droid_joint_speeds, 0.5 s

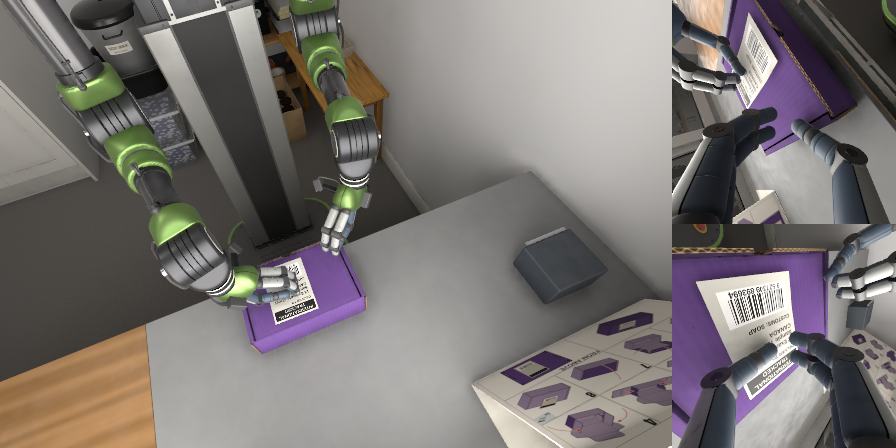R joints -13 0 91 4 -89 -70, 463 -29 104, 8 69 -72, 8 71 70, 13, tips 0 -16 145, 12 14 147, -12 14 146. L joints -9 -18 108 4 -86 -42, 409 96 107, 45 -55 -70, -45 54 -71, 16, tips 0 17 145, 12 -16 147, -12 -16 146. Torso joints 725. Base. Camera 780 5 753, -54 15 -83, 38 92 -8

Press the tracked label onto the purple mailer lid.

[0.00, 0.00, 0.00, 0.00, 0.00, 0.00, 0.76, 0.000, 0.003, 0.001, 0.000, 0.000, 0.000, 0.000, 0.000, 0.000, 0.00, 0.00, -0.03, 0.00, 0.02, 0.00, 0.86, 0.000, 0.002, 0.002, 0.000, 0.000, 0.000, 0.000, 0.000, 0.000, 0.000, 0.000, 0.000, 0.000]
